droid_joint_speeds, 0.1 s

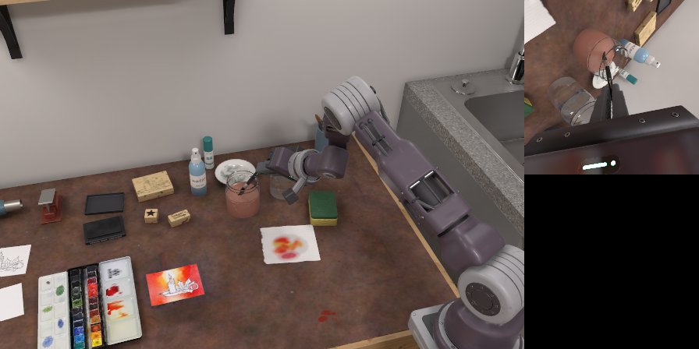R joints -26 63 -27 94 142 42 -89, 697 183 130, 74 36 -57, 8 79 61, 6. Camera -277 442 973, 74 -19 -65, -25 -97 0

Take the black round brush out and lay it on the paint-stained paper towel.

[0.19, -0.57, 0.10, 0.12, -0.68, -0.27, 0.43, 1.00]
